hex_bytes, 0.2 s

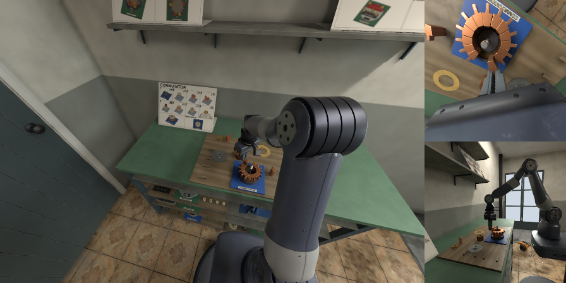R 160 582 447, 0 100 0, -85 0 -53, 5. Base. Camera 690, 0 72 70, 100 0 0

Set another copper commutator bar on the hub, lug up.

8077FE8A8800800800FF7800800800
